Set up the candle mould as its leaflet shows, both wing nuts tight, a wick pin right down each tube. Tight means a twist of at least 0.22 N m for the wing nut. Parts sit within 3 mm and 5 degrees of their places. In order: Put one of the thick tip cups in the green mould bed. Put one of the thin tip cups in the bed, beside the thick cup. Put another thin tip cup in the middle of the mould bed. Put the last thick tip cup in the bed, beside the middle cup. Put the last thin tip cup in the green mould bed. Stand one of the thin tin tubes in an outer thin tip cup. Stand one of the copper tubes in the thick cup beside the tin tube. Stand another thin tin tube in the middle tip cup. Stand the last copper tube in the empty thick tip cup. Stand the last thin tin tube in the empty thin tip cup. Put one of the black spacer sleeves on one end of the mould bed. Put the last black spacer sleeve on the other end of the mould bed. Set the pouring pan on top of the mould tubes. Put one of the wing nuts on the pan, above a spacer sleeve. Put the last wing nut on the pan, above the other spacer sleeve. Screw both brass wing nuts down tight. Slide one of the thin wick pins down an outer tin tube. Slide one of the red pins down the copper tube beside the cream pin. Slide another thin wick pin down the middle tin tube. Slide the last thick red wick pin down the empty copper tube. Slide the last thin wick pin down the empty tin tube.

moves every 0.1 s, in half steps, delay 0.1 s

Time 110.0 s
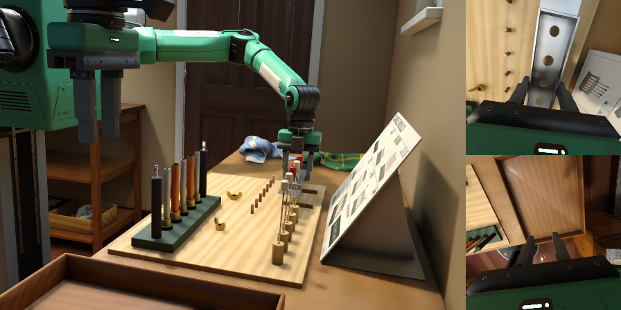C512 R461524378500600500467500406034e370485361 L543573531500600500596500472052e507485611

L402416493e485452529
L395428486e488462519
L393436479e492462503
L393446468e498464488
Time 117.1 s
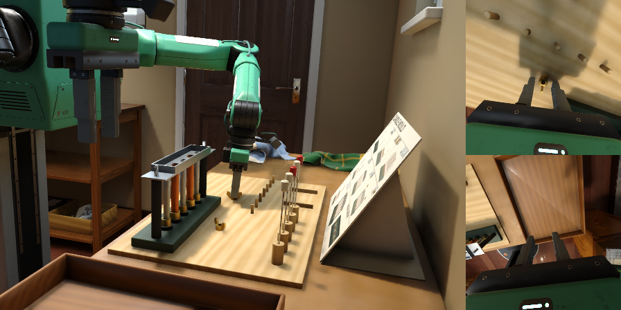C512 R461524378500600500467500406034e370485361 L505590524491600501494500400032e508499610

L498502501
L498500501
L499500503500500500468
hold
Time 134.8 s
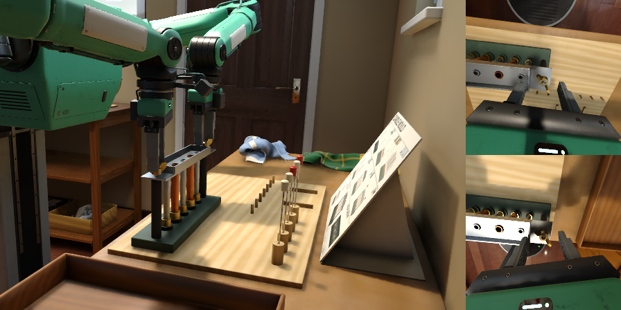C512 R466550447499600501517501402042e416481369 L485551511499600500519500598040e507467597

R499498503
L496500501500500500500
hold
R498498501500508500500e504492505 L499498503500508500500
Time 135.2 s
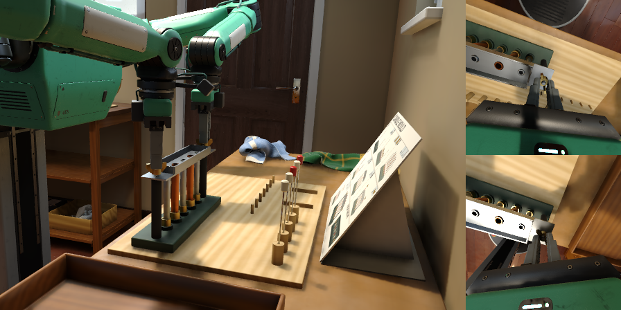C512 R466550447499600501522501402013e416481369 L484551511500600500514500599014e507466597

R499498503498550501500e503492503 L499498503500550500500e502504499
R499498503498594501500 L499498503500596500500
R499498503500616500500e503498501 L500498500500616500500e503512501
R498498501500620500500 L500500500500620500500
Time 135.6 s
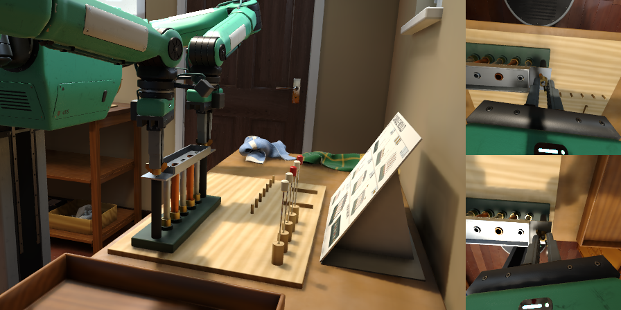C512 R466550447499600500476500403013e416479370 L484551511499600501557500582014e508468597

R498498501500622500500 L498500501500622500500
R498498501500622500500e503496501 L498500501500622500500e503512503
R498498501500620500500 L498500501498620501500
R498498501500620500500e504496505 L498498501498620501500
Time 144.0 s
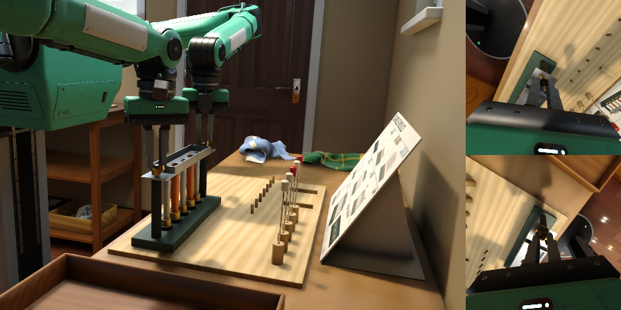C512 R466550447499600500402499480014e416479370 L484551511500600501599500484014e508471597

R498498501500622500500 L498498501500620500500
R498498501500620500500e503494501 L499500503500620500500e501512504
R498498501500620500500 L499500503500620500500
R496498501500622500500 L499500503500620500500
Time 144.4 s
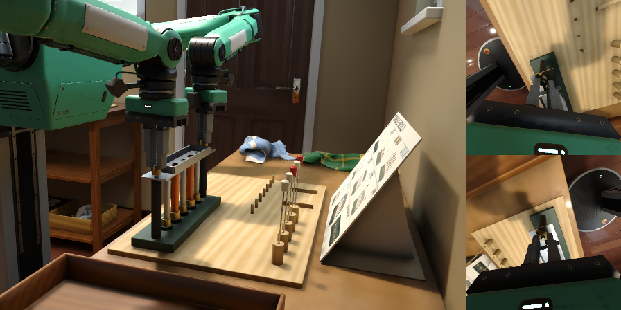C512 R466550447499600500423499564014e416478370 L484551511500600500549500413014e509474598

R496498501500604500500e503496503 L498498501500606500500e501508502
R496498501500522500500 L498498501500524500500
R499498503500434500540 L498498501500432500540
R499498503500388500540e505504502 L498498501500386500540e499490498
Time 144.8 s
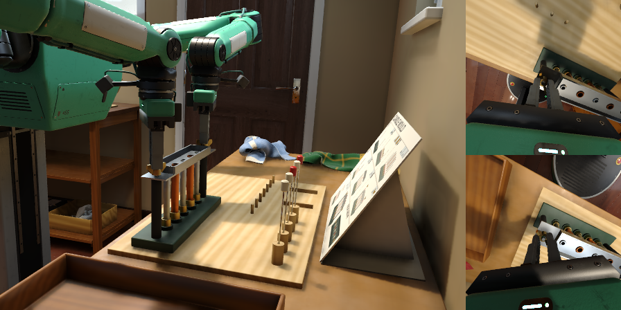C512 R466550447500600501454499589015e416478370 L484551511500600500511500401013e509474598

R498500501498380501530 L499500503500380500540
R498498501500378500500e503500501 L499500503500380500500
R499498503500378500500 L498498501500380500500
R499498503499378498500 L498498501500378500500e499488496
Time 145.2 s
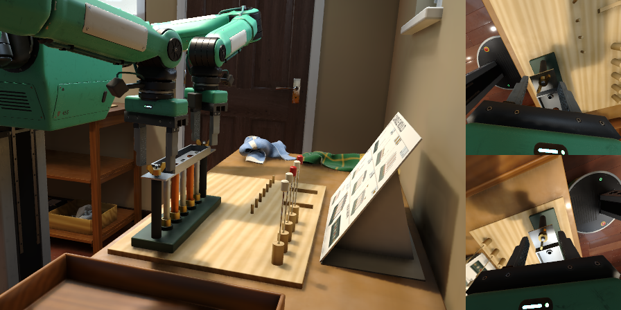C512 R466550447499600500402499521056e416478370 L485551511499600500584501446057e509472598

R499500503500380500500 L499498503500378500500
R498498501500378500500e503504501 L499498503500378500500
R498498501500378500500 L498498501499378498500
R499498503500378500500e500502500 L498498501499380498500e499486496
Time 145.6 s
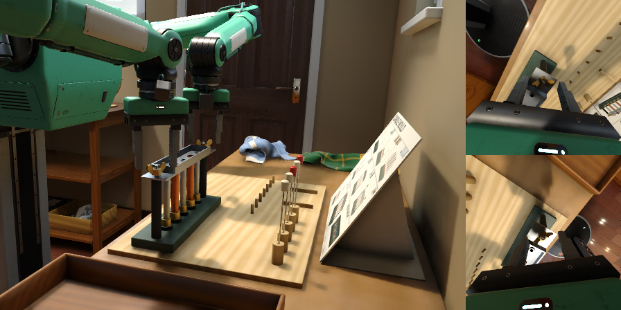C512 R466550447499600500423499436056e416479370 L485551511499600501595501532057e508470597

R499498503500380500500 L498498501500380500500
R498498501500380500500e503504501 L499498503500380500500
R498498501500388500460 L499500503500388500460
R499498503500428500460 L496498501500428500460
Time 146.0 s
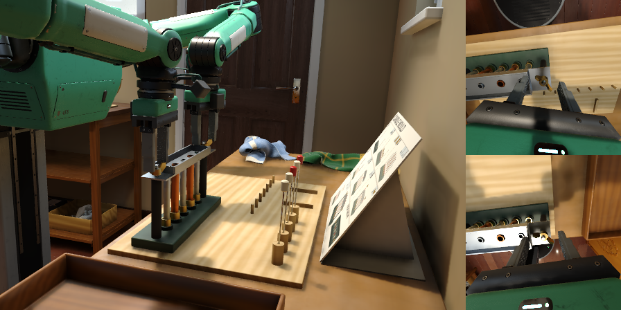C512 R466550447499600500501500400054e416480369 L485551511500600501535500594055e508467597

R499498503500474500470 L498498501500472500469e499494498
hold
R498498501500508500500 L498498501500510500500
R498498501500550500500e500494500 L498498501500552500500
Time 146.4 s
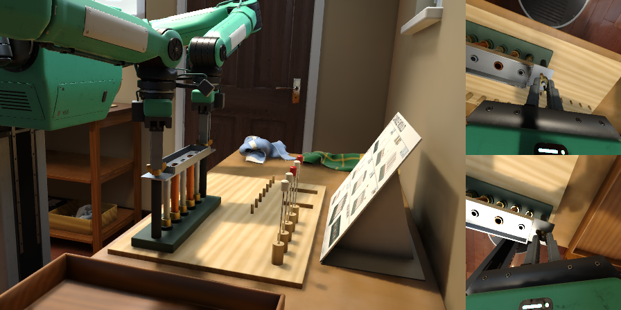C512 R466550447499600500522500402014e416481369 L485551511499600501514499599014e507466596

R498498501500596500500 L498498501499596498500
R498498501500618500500e503494503 L498498501497618499500e502514506
R498498501500622500500 L498500501500622500500
R498498501500622500500 L498500501500620500500
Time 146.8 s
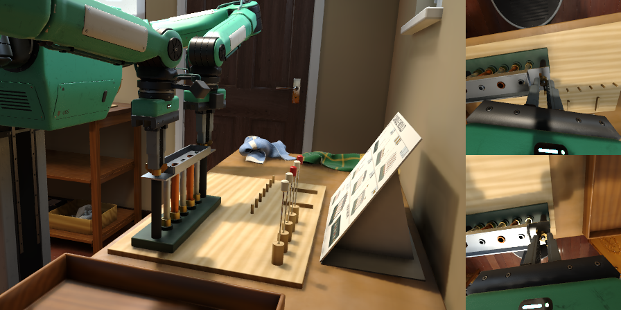C512 R466550447499600500456500410014e416479369 L484551511500600500574500568014e508469597

R498498501500622500500e503496503 L498498501500622500500e503514503
R498498501500622500500 L498498501500622500500
R498498501500622500500 L498498501500622500500
R498498501500620500500e503496503 L498500501500620500500e501512504
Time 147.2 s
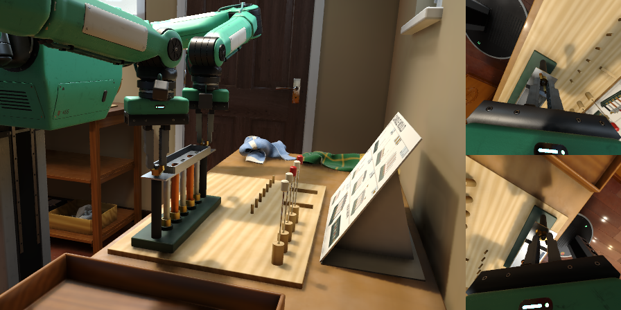C512 R466550447499600501402500480014e416479369 L484551511500600501599500484014e509472598

R498498501498620501500 L499500503500622500500
R496498501498620501500 L499498503500620500500
R497498503500620500500e503496501 L499498503500620500500e502512499
R497498503500622500500 L498498501500622500500
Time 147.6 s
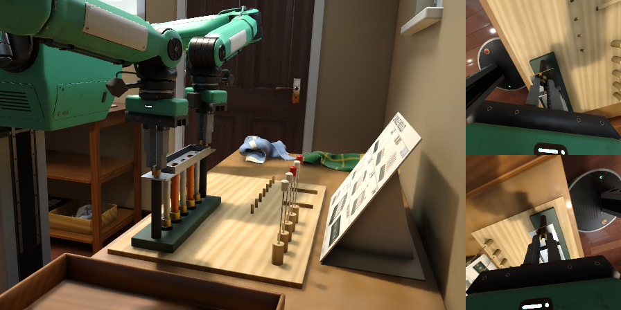C512 R466550447499600500423499564014e416478370 L484551511500600500549500413014e509474598

R497498503500604500500 L498498501500604500500e501508497
R498500501500520500500 L498500501500520500500
R498500501500432500540e503498501 L498500501500432500540e499492498
R499498503500388500540 L498498501500388500540
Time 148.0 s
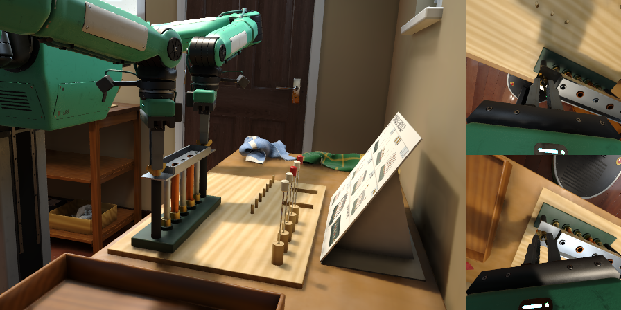C512 R466551447499600500454500589013e416478370 L484551511499600500511500401013e509474598

R499498503500380500535 L499498503500380500535
R498498501500378500500e502504499 L499498503500378500500e497492499
R498498501500380500500 L498498501499380498500
R499498503500378500500 L498498501499378498500
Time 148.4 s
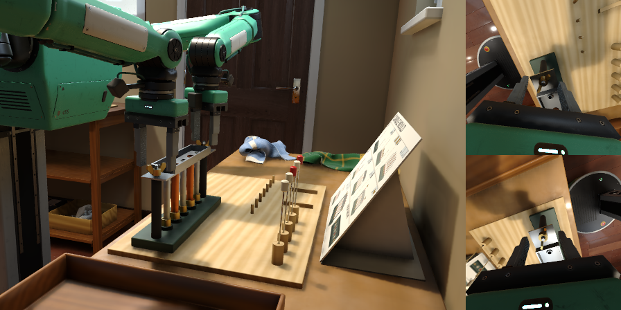C512 R466550447499600500402499520056e416479370 L485551511499600501584501446056e508472598

R497498503500380500500e503502501 L499500503500380500500e499490496
R499498503500380500500 L499500503498380501500
R499498503500380500500 L498498501498380501500
R498498501500382500500e500502500 L499498503500380500500e497486499
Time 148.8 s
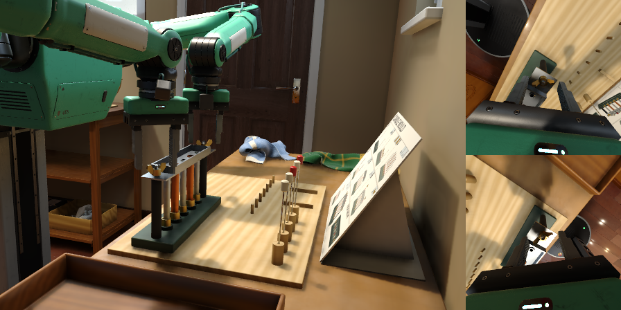C512 R466550447499600500423499436056e417480370 L484551511500600500595500532056e508470598

R498498501500378500500 L499498503500378500500
R498498501500378500500e503502501 L498498501500380500500
R498498501500386500460 L498498501500388500460
R499498503500430500460 L499498503500430500460
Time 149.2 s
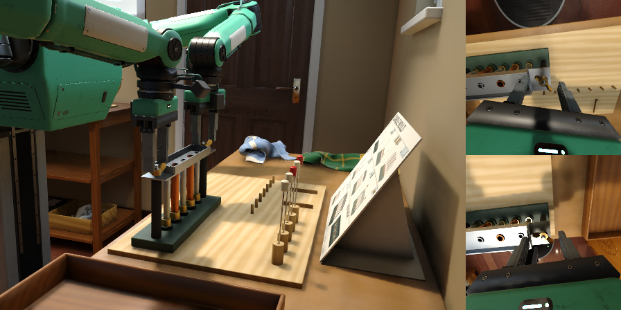C512 R466550447499600500502500400056e416480369 L485551511499600500535500594056e507467597

R499500503500474500465 L497498503500474500460
L499498503500496500478
L498500501500500500500
hold
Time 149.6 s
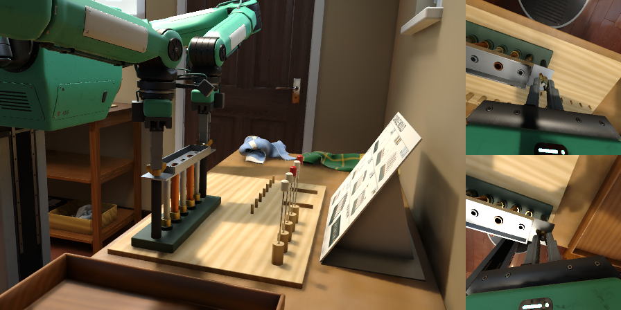C512 R466551447499600500523500403014e416480369 L484551511499600500514500599014e507467597

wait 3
L498498501
hold
hold
R498498501500550500500e501494502 L498498501500550500500e502502499
R498498501500600500500 L498498501500600500500
